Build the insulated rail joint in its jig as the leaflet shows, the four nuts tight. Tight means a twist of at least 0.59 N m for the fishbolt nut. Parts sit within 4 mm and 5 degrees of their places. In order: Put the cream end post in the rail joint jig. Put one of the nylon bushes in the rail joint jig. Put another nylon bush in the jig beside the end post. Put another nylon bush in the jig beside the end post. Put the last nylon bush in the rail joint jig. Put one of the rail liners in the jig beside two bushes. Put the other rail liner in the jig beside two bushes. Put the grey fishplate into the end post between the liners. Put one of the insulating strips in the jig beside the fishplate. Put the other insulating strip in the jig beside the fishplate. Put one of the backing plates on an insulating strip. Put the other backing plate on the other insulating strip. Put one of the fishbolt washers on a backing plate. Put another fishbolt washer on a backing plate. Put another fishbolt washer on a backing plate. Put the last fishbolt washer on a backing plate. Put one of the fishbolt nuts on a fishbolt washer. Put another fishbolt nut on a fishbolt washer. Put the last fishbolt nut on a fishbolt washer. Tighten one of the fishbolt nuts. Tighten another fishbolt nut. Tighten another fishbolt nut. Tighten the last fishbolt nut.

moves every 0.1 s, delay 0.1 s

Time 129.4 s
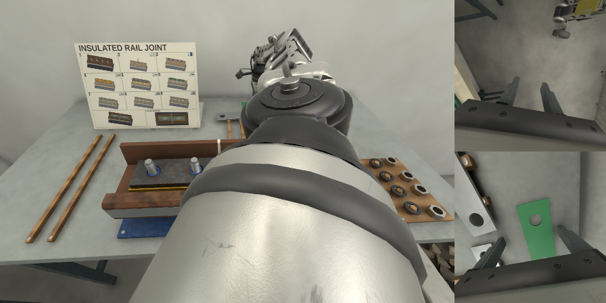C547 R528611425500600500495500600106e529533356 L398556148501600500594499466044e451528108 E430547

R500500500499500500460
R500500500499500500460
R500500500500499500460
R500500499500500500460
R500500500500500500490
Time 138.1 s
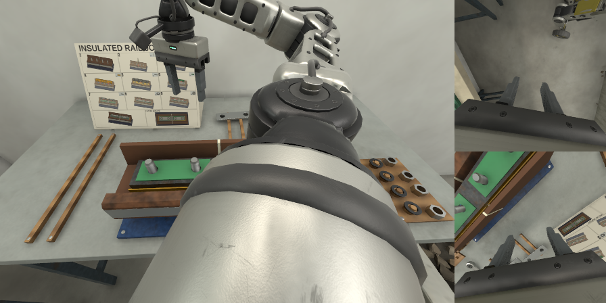C547 R472556354500600500408500538066e539526353 L398556148501600500594499466044e451529108 E430547

R501499504500496500500
hold
R500500500
hold
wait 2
B500500497
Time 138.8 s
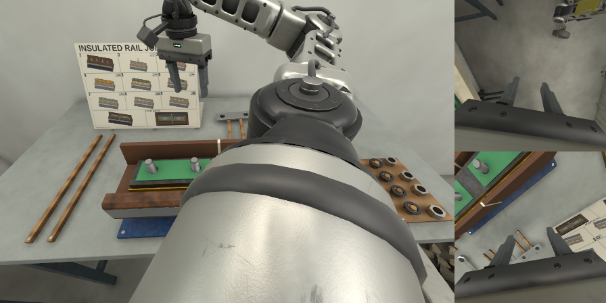C547 R472556356500600500406500534066e540526353 L398556148501600500594499466044e451529108 E430547

B501500489
B503500478
B504500467
L499500501 B506500456
R501500500 B507500447
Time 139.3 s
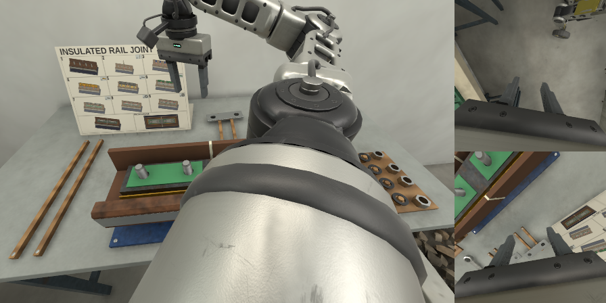C547 R472556356500600500406500534066e538526353 L398556149501600500594499466044e453529107 E430547

B507499439
R501500500 L500500501 B508499433
B509499428
B509500424
B509500422
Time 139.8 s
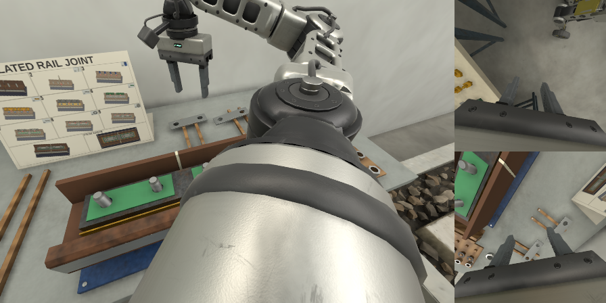C547 R473556356500600500406500534066e537526353 L398556149501600500594499466044e455528107 E430547

L500500500 B509499423
B509499426
R500500501 B509499429
B508500435
R500500500 B507500442
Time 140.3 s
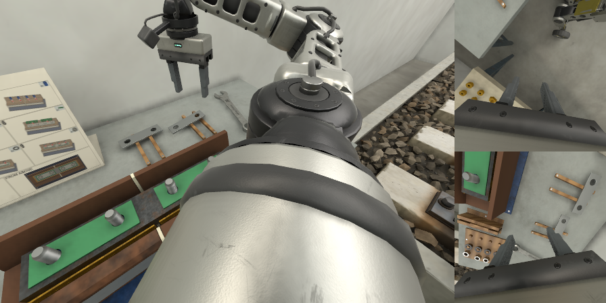C547 R473556356500600500406500534066e537526353 L398556149501600500594499466044e454528107 E430547

B506500450
B505500459
R499500500 L501500499 B504500470
B502500482
B501500493
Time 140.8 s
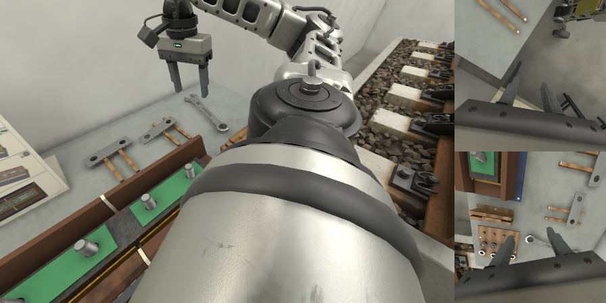C547 R472556356500600500406500534066e539526353 L398556149501600500594499466044e452528108 E430547

R499500499
L500500499
R500500500
hold
hold
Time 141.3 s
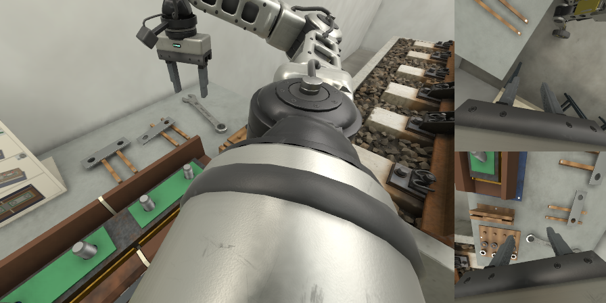C547 R472556356500600500406500534066e540526353 L398556148501600500594499466044e451529108 E430547

hold
E507500
E528502
E560505
E593509
E621511
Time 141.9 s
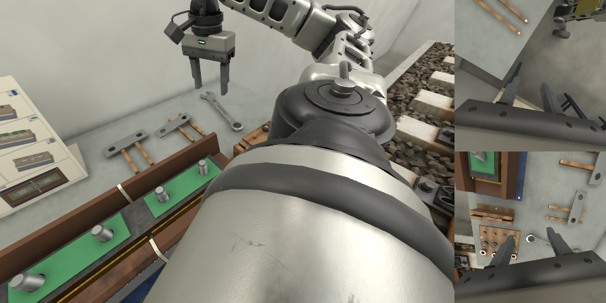C547 R491556358500600500412500547066e558526345 L387556164501600500588500453044e433528117 E439548

E638513
E642513
E633512
E611510
E579507
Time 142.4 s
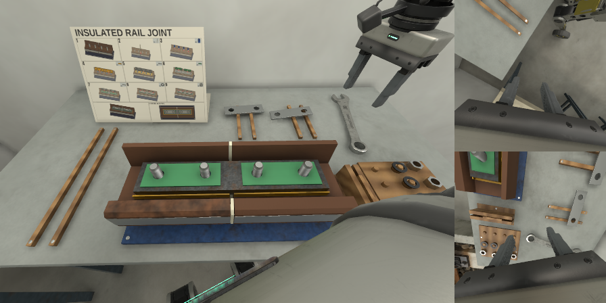C551 R577554331500600500465500594066e618525277 L370555254500600500535499406044e374527188 E480552

hold
hold
hold
hold
hold
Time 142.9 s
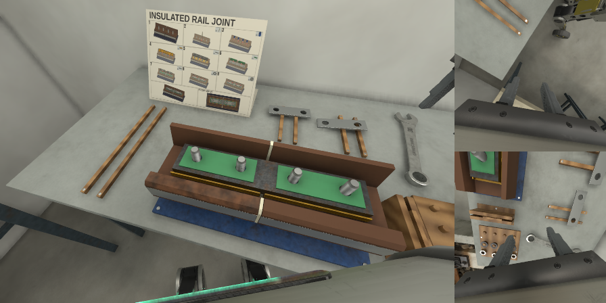C552 R596554312500600500485500599066e625524251 L378554280500600500514499401044e367527215 E492553

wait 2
R500505505500501500500
R500510512500503499500
R500517521500504498500
R499523528500506498500
R499528533500507497500
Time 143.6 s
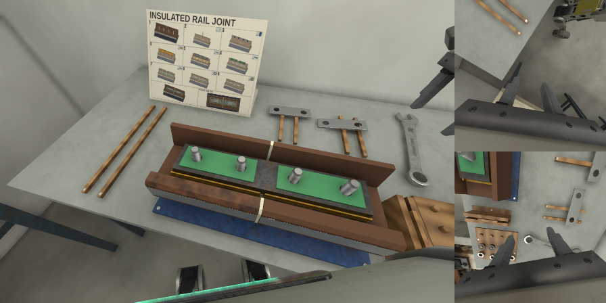C552 R596558317501600500489500599066e624524255 L378554280500600500514500401044e367527215 E492553

R499531536500507497500
R499531537500508497500
R500531538501508497500
R500531538501508497500
R499531537500508497500
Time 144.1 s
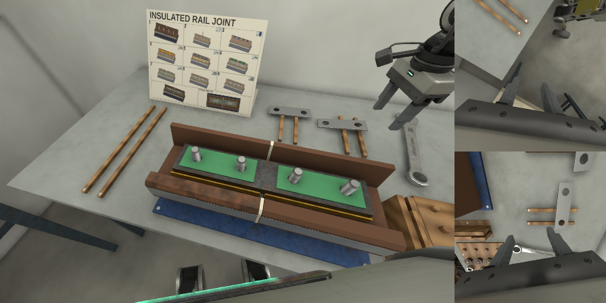C552 R595575336506600499503501600066e620528271 L378554280500600500514500401044e367527215 E492553

R499531538500508497500
R499530537501508496500
R499528534501507497500
R500524530501506498500e479507525
R500518522501505498500e483504519
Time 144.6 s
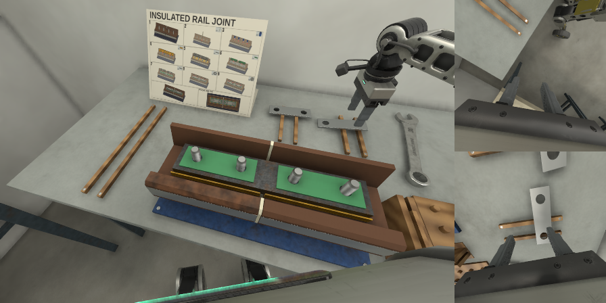C552 R594591356511599497518501598066e609534289 L378554280500600500514500401044e367527215 E492553

R500510515501503498500
R500505507
hold
hold
hold
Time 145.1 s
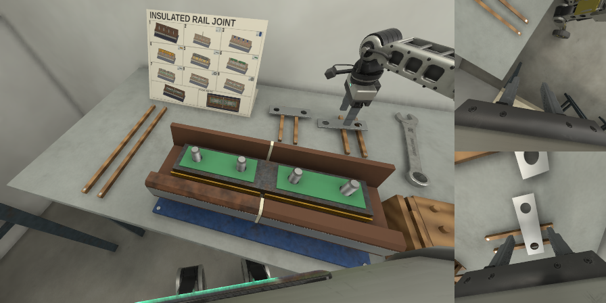C552 R594597363514599497523500597066e603536295 L378554280500600500514500401044e367527215 E492553

hold
hold
R500499501
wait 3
R501506500500501500500
R502512500
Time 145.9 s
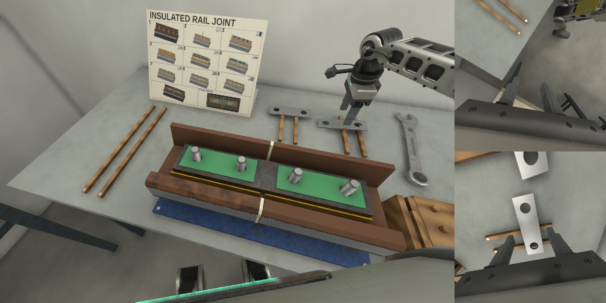C552 R594597363514599497523500597066e603536295 L378554280500600500514499401044e367527215 E492553

R502516500500501501500
R503518499500502501500
R502515499500501500500
R501511499
R501506500
